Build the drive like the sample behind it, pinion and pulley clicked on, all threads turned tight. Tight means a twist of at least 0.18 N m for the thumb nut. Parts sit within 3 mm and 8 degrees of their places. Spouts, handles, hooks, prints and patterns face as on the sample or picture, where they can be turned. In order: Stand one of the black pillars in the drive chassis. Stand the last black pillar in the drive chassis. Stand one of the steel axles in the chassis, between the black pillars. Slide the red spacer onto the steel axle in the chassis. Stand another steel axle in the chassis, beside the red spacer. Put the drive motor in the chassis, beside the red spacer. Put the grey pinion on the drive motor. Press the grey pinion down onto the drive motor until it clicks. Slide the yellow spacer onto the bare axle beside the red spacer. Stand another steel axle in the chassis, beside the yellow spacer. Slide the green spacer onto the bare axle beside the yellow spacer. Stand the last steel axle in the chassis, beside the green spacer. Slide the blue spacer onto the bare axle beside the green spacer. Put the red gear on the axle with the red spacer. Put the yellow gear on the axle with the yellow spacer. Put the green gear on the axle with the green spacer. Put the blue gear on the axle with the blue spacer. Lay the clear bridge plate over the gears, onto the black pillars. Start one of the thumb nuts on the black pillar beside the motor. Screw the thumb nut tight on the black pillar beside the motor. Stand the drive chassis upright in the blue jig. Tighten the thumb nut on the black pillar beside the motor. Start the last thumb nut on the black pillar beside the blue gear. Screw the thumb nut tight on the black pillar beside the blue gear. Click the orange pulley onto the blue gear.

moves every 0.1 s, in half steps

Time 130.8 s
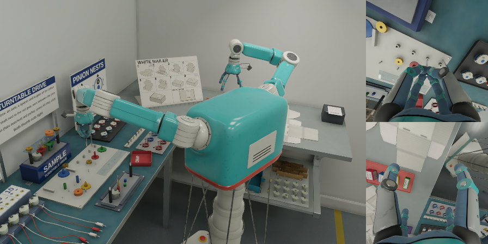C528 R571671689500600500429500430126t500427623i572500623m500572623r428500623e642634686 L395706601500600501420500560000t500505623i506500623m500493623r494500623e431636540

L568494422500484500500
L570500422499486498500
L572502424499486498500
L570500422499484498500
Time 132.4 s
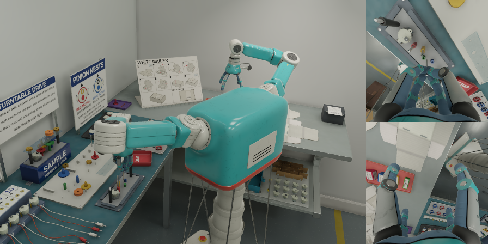C528 R571671689500600500429500430126t500427623i572500623m500572623r428500623e642634686 L446709542500600500402500522000t500505623i506500623m500493623r494500623e450632473

L505504494
hold
hold
L500500500
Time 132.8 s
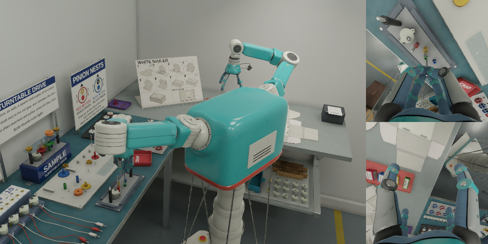C528 R571671689500600500429500430126t500427623i572500623m500572623r428500623e642634686 L447709541500600500402500521000t500505623i506500623m500493623r494500623e450632472

hold
L502498499
hold
hold
hold
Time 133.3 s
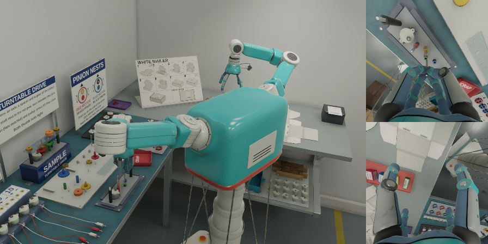C528 R571671689500600500429500430126t500427623i572500623m500572623r428500623e642634686 L447710541500600500402500521000t500505623i506500623m500493623r494500623e450632472

L502502496
L503506493503500501500t500490494i485499490m500517489r516499489
L503510493i485499490r516499489
L504512495i484499490r516499490
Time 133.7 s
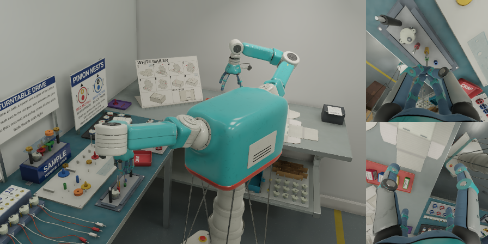C528 R571671689500600500429500430126t500427623i572500623m500572623r428500623e642634686 L447712540500600501402500521000t500506623i507500623m500493623r494500623e451632471

L502512499i484499490r516499490
L500512500i484499490r516499490
L500510500i485499490r516499490
L502508499i485499490r516499490
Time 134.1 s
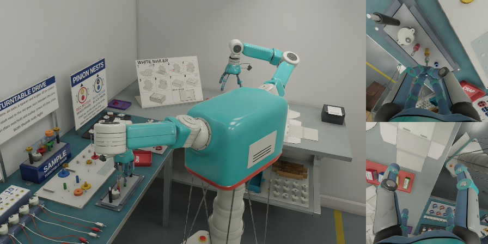C528 R571671689500600500429500430126t500427623i572500623m500572623r428500623e642634686 L447714540500600501402500521000t500506623i506500623m500493623r494500623e450632472

Li485499490r516499490
Li485499490r516499490
Li485499491r516499490
Li485499491r516499490
Lt500492496i488499494m500513493r512499493
Lt500497499i496500498m500505498r504500498
Lt500501500i501500500m500499500r499500500
Lt500502500i502500500m500498500r498500500
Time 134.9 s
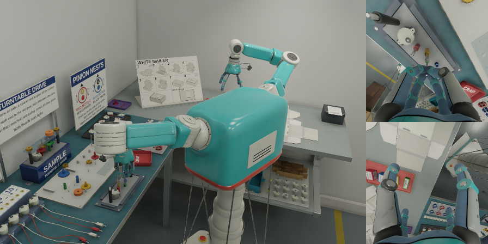C528 R571671689500600500429500430126t500427623i572500623m500572623r428500623e642634686 L447715540500600501402500521002t500507624i508500623m500491623r492500623e450632472

Lt500503499i503500499m500497499r497500499
Lt500504499i504500499m500496499r496500499
Lt500505500i505500500m500495500r495500500
Lm500497501
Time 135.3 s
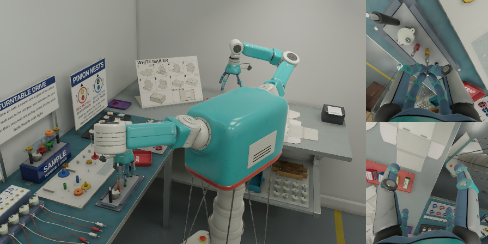C528 R571671689500600500429500430126t500427623i572500623m500572623r428500623e642634686 L447715540500600501402500521011t500512623i512500623m500487622r488500622e450632473

hold
hold
L500486500t500501500
L499472498t500504500i504500500m500496500r496500500
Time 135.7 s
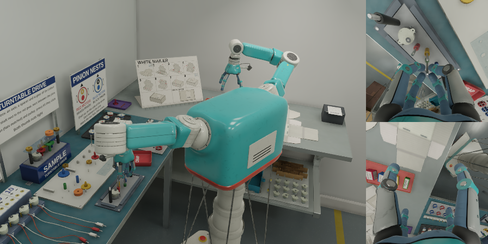C528 R571671689500600500429500430126t500427623i572500623m500572623r428500623e642634686 L447713540500600501402500521014t500513623i514500623m500486623r486500623e450632472

L493452497t500505500
L482440498500498500500
L448458495500496500500
L418486491499496498500
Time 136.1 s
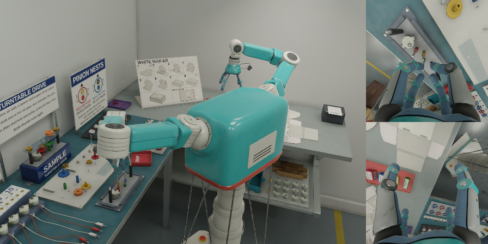C528 R572671689500600500429500430126t500427623i572500623m500572623r428500623e642634686 L439704539500600501402500520022t500518623i517500623m500483623r483500623e453633469

L403508489499496498500
L402516488498494501500
L402518488499494503500
L402518488501494502500
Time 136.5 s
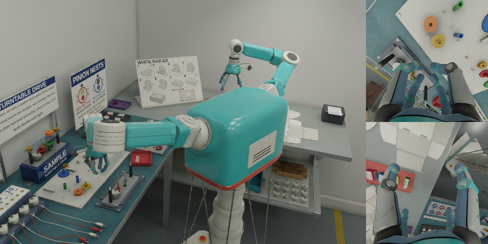C528 R571671689500600500429500430126t500427623i572500623m500572623r428500623e642634686 L418708537500600501401500516022t500518623i517500623m500483623r483500623e449632474

L402518488500494500500
L403518486498494501500
L406518487499496503500
L413518487499496503500e470500548
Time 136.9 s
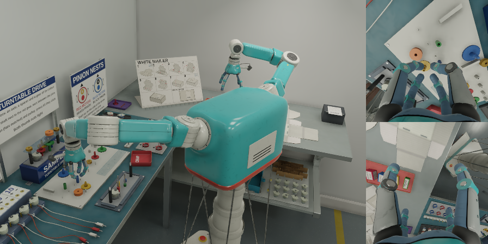C528 R571671689500600500429500430126t500427623i572500623m500572623r428500623e642634686 L398712535501600501401501512022t500518623i517500623m500483623r483500623e443632482

L427516489
L443512495501496502500
L468512495
L483508497
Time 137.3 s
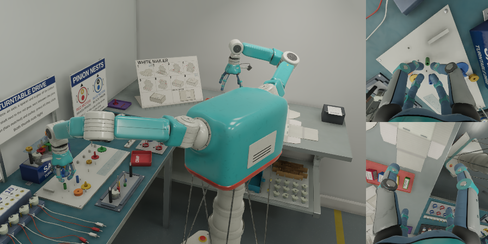C528 R571671689500600500429500430126t500427623i572500623m500572623r428500623e642634686 L387716534501600501400500510022t500518623i517500623m500483623r483500623e438632490

L493504497
hold
hold
L502498499
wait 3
L502506499
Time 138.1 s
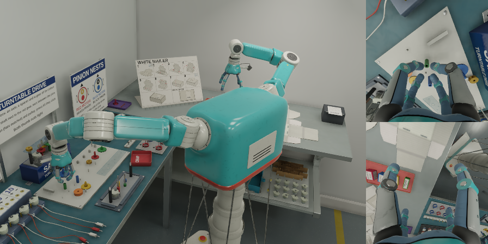C528 R571671689500600500429500430126t500427623i572500623m500572623r428500623e642634686 L387716534500600501400500510022t500518623i517500623m500483623r483500623e438633490

L502514499498500501500
L502522499
L500526500t500496500i496500500m500505500r504500500
L500522500500502500500t500495500i495500500
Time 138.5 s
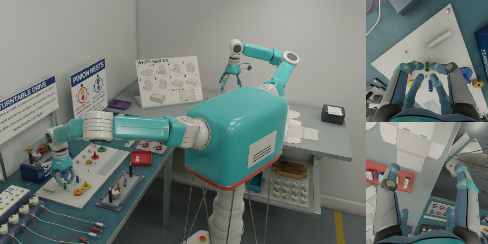C528 R571671689500600500429500430126t500427623i572500623m500572623r428500623e642634686 L387721534500600500400500510021t500517623i517500623m500483623r483500623e437634492

L502514499t500495500m500506500r505500500
L502506499t500495500i495500500m500505500r505500500
Lt500498499i498500499m500503499r502500499
Lt500494497i491500496m500509495r508500496
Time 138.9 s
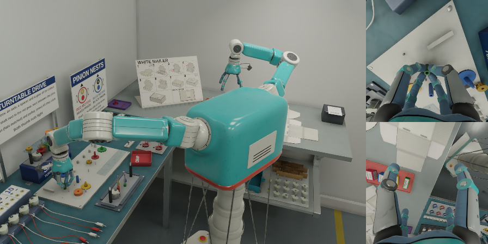C528 R571671689500600500429500430126t500427623i572500623m500572623r428500623e642634686 L387724534500600500401500511010t500512623i512500623m500488624r488500623e436635493

Lt500490494i485500491m500516490r514500491
Lt500487493i482500489m500519488r518500489
hold
L502496499m500517490r516500491
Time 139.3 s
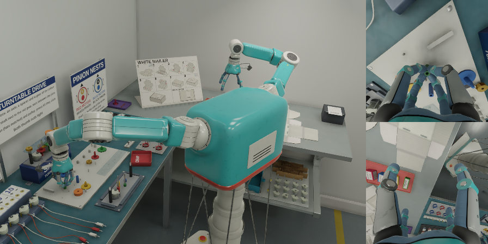C528 R571671689500600500429500430126t500427623i572500623m500572623r428500623e642634686 L387724534500600500401500511006t500510622i509500622m500491622r490500621e436635493

L504486499
L510474500
L537466504
L569464508
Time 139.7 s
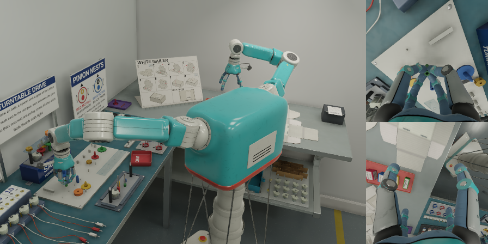C528 R571671689500600500429500430126t500427623i572500623m500572623r428500623e642634686 L390720534500600500401500511006t500510622i509500622m500491622r490500622e438633489

L590464511
L600466511
L603466512
L604466513502498499500
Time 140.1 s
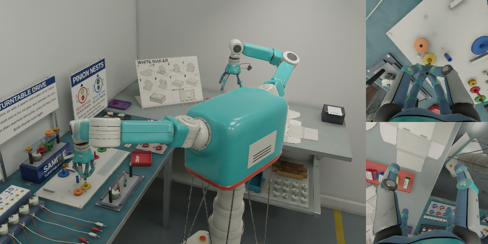C528 R571671689500600500429500430126t500427623i572500623m500572623r428500623e642634686 L410712536499600500401499511006t500510622i509500622m500491622r490500622e446632478

L604468513
L603468512
L600470511
L597470511
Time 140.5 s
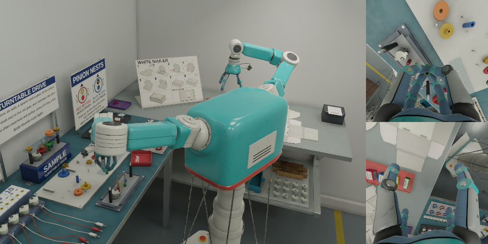C528 R571671689500600500429500430126t500427623i572500623m500572623r428500623e642634686 L432706539499600500400499510006t500510622i509500622m500491622r490500622e451632471

L584476510
L566484508
L542494505
L523500501
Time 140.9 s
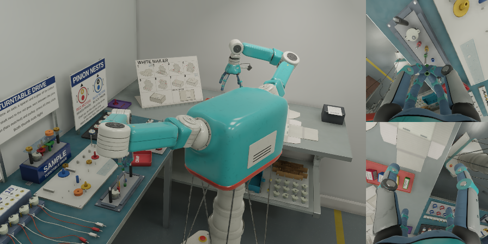C528 R571671689500600500429500430126t500427623i572500623m500572623r428500623e642634686 L447703540499600500400499510006t500510622i509500622m500491622r490500622e453632470

L510502500501500497500
hold
hold
L502500499
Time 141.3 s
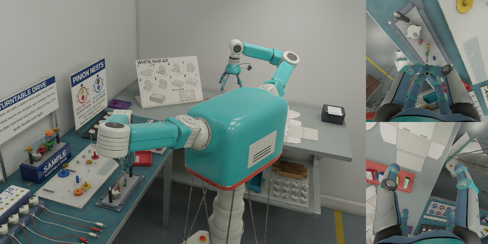C528 R571671689500600500429500430126t500427623i572500623m500572623r428500623e642634686 L448703540500600500400500510006t500510622i509500622m500491622r490500622e453632470

hold
hold
L500496500
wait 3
L499504498499500503500e496508498
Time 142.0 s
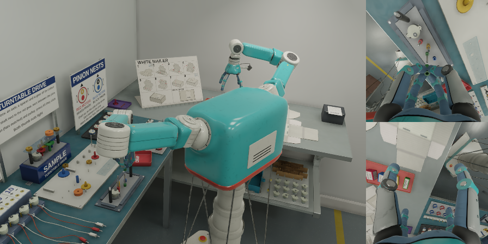C528 R571671689500600500429500430126t500427623i572500623m500572623r428500623e642634686 L448703540500600500400500510006t500510622i509500622m500491622r490500622e453632470

L498510497e499510498
L496512498
L498516497
L499516498
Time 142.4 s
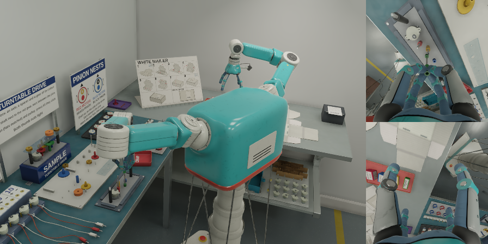C528 R571671689500600500429500430126t500427623i572500623m500572623r428500623e642635686 L447706540499600500400499510006t500510622i509500622m500491622r490500622e452633470

L501520497501500502500
L501532497
L502544499t500488492m500516490r515501491
L502544499498500501500i485501491r515501491
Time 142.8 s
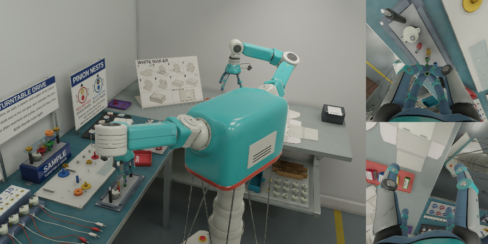C528 R571671689500600500429500430126t500427623i572500623m500572623r428500623e642635686 L447714540498600500400498510006t500510622i509500622m500491622r490500622e450633472

L502534499
L499522498
L499514498t500491495i488501493m500513493r512501494
Lt500497498i496500498m500504498r504500498
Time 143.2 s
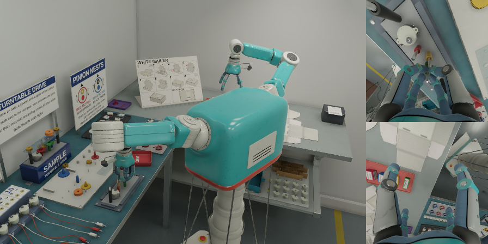C528 R571671689500600500429500430126t500427623i572500623m500572623r428500623e642635686 L447720540498600500400498510006t500510622i510500622m500491622r490500622e447632475

Lt500501500i501500500m500499500r499500500
Lt500502500i502500500m500498500r498500500
Lt500503500i503500500m500497500r497500500
Lt500503500i503500500m500497500r497500500
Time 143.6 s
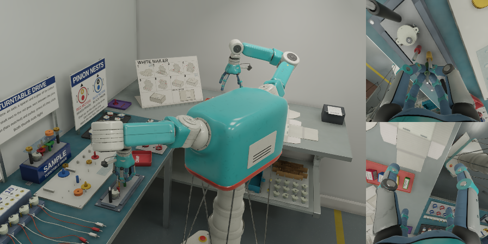C528 R571671689500600500429500430126t500427623i572500623m500572623r428500623e642635686 L447720540498600500400498510011t500513622i512500622m500488622r488500622e447632475

hold
Lt500502500i503500500m500496500r498500500
Lt500502501i503500501r497500501
Lt500502501i503500501m500497501
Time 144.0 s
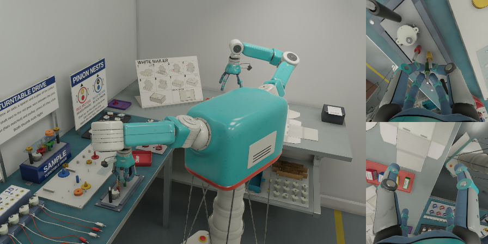C528 R571671689500600500429500430126t500427623i572500623m500572623r428500623e642635686 L447720540498600500401498510017t500515622i515500622m500485622r485500622e447632475

Lt500502501m500498501
hold
Lt500501500i501500500m500499500r499500500
hold
L502488499
L502472499t500496500i497500500m500504500r503500500
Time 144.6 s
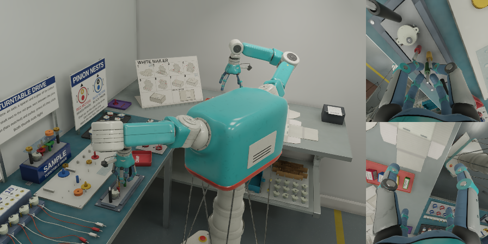C528 R571671689500600500429500430126t500427623i572500623m500572623r428500623e642635686 L447719540498600500401498510021t500517623i517500623m500483623r483500623e448633475

L500448500t500497499i496500498m500505498r505500498
L496430505500498500500t500497500i498500500m500503500r502500500
L482432530502492499500t500497499i495500498m500505498r505500498
L461448556502484499500t500492496i489500495m500511494r511500495
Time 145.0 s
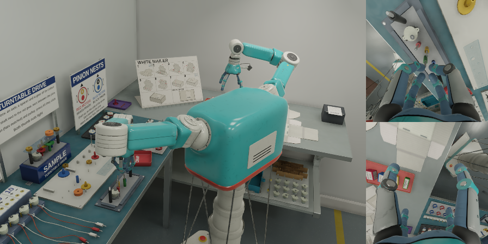C528 R572671689500600500429500430126t500427623i572500623m500572623r428500623e642635686 L446707542498600500400498507014t500514623i514500622m500487622r486500622e450632472

L447474575499480498500t500499500i499500500m500501500r501500500
L443492583499478498500t500496498i495500497m500506497r506500497e449460596
L443498583500478500500t500502502i502500502m500498502r498500502e456466598
L443498583501476502500t500503502i504500503m500495503r496500503e465476594
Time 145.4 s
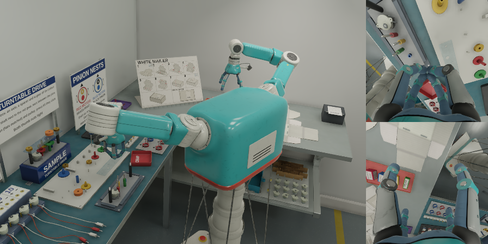C528 R571671689500600500429500430126t500427623i572500623m500572623r428500623e642634686 L434704559499600500400499492005t500510621i509500620m500492620r491500620e440624491

L443502583501476502500t500504502r495500503e471484593
L441500584501474502500m500496502
L440498582500474500500
L442498581502474499500
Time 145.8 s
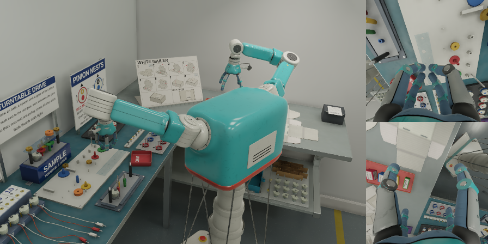C528 R571671689500600500429500430126t500427623i572500623m500572623r428500623e642634686 L422704578499600500404499473013t500513623i513500623m500487623r487500623e435623512

L443500583503474501500
L441500584501474502500
L441498584501476502500
L443498583501476502500
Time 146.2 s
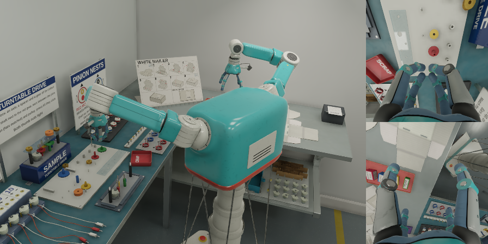C528 R571671689500600500429500430126t500427623i572500623m500572623r428500623e642634686 L410705596500600500410500455014t500514623i513500623m500486623r487500623e432627531

L444498580501478502500
L446498576500482500500
L454500563500486500500
L464502549501488502500
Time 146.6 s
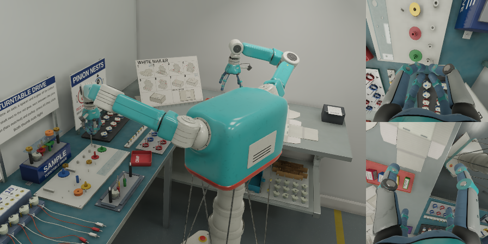C528 R571671689500600500429500430126t500427623i572500623m500572623r428500623e642634686 L399705612501600500417501444014t500514623i513500623m500486623r487500623e435636551

L477502530502492503500
L490504514501496502500
L495502503
L497500499
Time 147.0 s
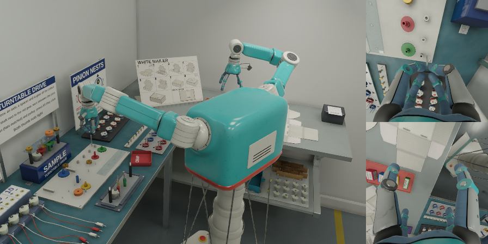C528 R571671689500600500429500430126t500427623i572500623m500572623r428500623e642634686 L396707617501600500420501440014t500514623i513500623m500486623r487500623e437641558

L500498500
hold
hold
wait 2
L502506499
